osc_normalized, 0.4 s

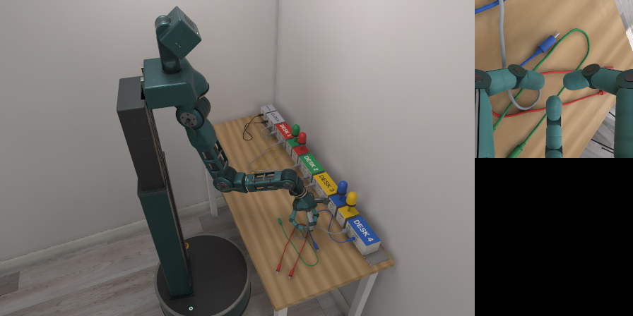R 468 -251 66, 0 -57 -82, -87 -41 28, 24, tips 0 -20 137, 18 10 137, -18 10 136. Base. Camera 60 -1094 1287, 11 74 -67, 98 -19 -4

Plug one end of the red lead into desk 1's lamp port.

[-0.449, -0.178, 0.023, 0.005, -0.006, -0.428, 0.67, 0.000, 0.000, 0.000, 0.000, 0.000, 0.000, 0.000, 0.000, 0.000, 0.000, 0.000, 0.000]
